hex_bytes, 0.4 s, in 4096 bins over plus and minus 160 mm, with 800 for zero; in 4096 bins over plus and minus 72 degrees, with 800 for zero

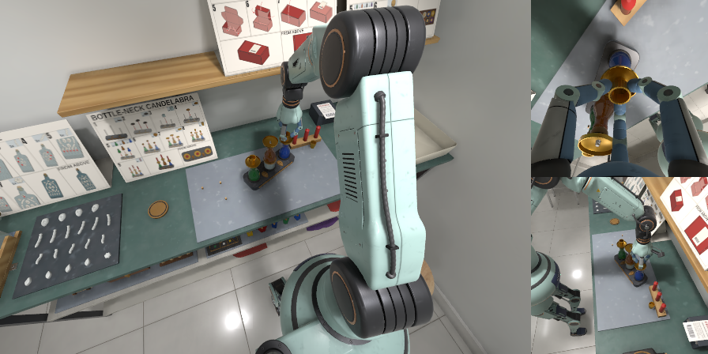R 87 570 577, 0 100 0, 57 0 -82, 23, tips 0 -20 146, 17 10 146, -16 10 146. Base. Head -20 57. Camera 746, 0 84 54, 100 0 0

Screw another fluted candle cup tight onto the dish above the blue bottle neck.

8008008008007FC6E5C8B80073E8418F987986272389B863800800800800800
